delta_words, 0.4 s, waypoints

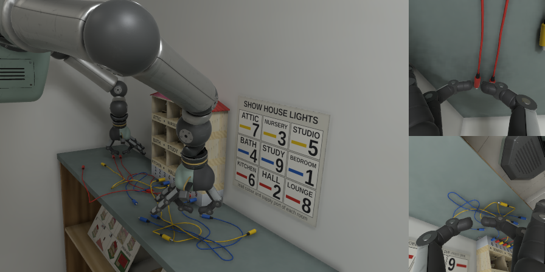R -5 410 833, 4 97 25, -98 0 18, 12, tips 0 -16 129, 23 100 132, 0 14 131, -23 103 129. L -362 517 1614, -4 97 25, -96 4 -28, 12, tips 0 15 129, 23 -102 129, 0 -14 131, -23 -103 129. Base. Camera 542, 1 25 97, 100 -4 0

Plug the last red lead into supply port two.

R right 0 open 1t500500500i500504497m500500500r500499501 L down 26 tipaway 0t500500500i500500500m500499500 B500500500
